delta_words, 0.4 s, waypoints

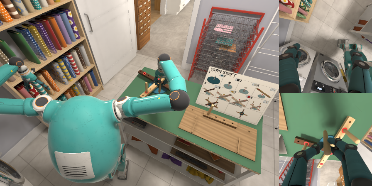R 111 747 734, -1 99 16, -97 -5 25, 5, tips 0 -12 145, 12 13 147, -12 8 146. L -777 746 727, 0 100 0, 100 0 -3, 126, tips 0 75 145, 12 -74 147, -12 -74 147. Base. Camera 955, -4 75 66, 100 5 0

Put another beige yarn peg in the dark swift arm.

R right 1 tipaway 0 close 5t500510496i500487495m500496498 L right 1 up 1 tipaway 0 B502504501
